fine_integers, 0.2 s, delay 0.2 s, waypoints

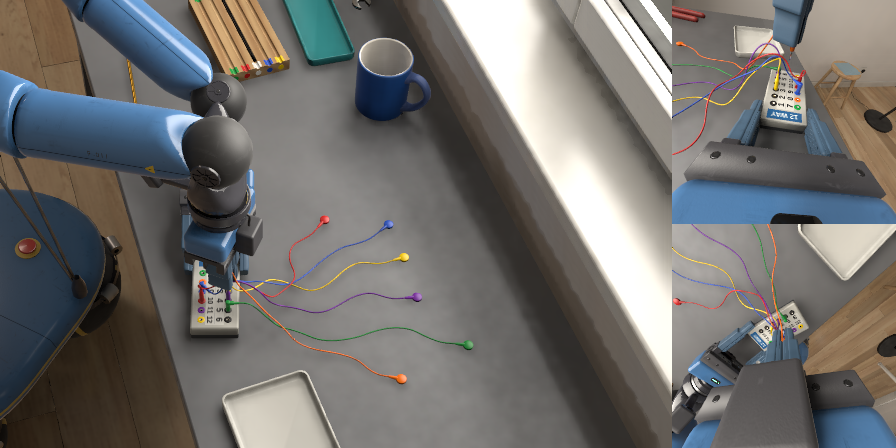R 660 -104 96, 1 0 -100, 11 -99 0, 4. L 618 -50 21, 44 -81 -39, -88 -47 0, 60. Camera 1061 -761 1205, -22 57 -79, 90 44 6
66042,-10375,9593,-31344,-1718,-93,450,61824,-4954,2112,19105,-11450,12732,5953

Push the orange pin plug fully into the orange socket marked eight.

64042,-8650,9461,-28155,-13846,-26,9,61725,-4947,1112,19266,-11512,12563,4963
